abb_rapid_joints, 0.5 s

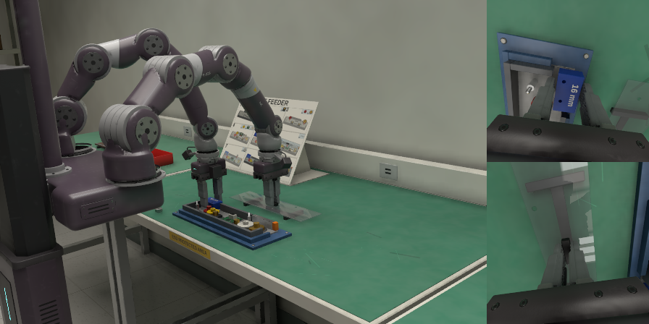R joints -12 51 21 69 0 38 -79, 533 -89 29, 0 0 -100, -100 -1 0, 11. L joints -23 33 33 93 0 21 -67, 407 43 33, 0 0 -100, 100 0 0, 40. Torso joints 728. Base. Camera -441 -1244 527, 59 77 -24, 78 -62 -6
T_ROB_R: MoveAbsJ [-11.9,51.4,21.4,68.7,0.3,38.3,-78.7], vmax, fine, tool0;
T_ROB_R: g_MoveTo 11.1;
T_ROB_L: MoveAbsJ [-22.9,32.9,33.2,93.0,-0.1,20.9,-67.2], vmax, fine, tool0;
T_ROB_L: g_MoveTo 40.1;
Set_torso [728.2];
Set_base [0.0,0.0,0.0];

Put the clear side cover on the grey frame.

T_ROB_R: MoveAbsJ [-12.2,47.2,21.8,71.7,0.3,39.1,-78.4], vmax, fine, tool0;
T_ROB_R: g_MoveTo 0.0;
T_ROB_L: MoveAbsJ [-16.6,25.5,32.7,98.6,0.1,23.4,-63.6], vmax, fine, tool0;
T_ROB_L: g_MoveTo 50.1;
Set_base [0.0,0.1,0.0];
